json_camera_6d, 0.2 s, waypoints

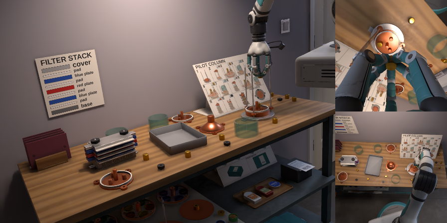R 433 -178 1482, 12 95 28, -96 18 -20, 16, tips 0 -16 145, 15 -5 145, 9 13 145, -9 13 145, -15 -5 145. Base. Camera 515, -12 -95 -28
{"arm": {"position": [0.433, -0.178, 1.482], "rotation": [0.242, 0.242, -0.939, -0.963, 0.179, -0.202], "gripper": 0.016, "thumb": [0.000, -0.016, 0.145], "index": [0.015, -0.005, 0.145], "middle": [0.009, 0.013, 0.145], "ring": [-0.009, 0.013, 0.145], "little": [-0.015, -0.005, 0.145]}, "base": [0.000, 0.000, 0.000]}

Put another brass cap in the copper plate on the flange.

{"arm": {"position": [0.443, -0.093, 1.507], "rotation": [0.242, 0.248, -0.938, -0.963, 0.177, -0.202], "gripper": 0.001, "thumb": [0.000, -0.002, 0.137], "index": [-0.004, 0.001, 0.133], "middle": [-0.002, -0.003, 0.134], "ring": [0.002, -0.002, 0.134], "little": [0.004, 0.002, 0.133]}, "base": [0.000, 0.000, 0.000]}
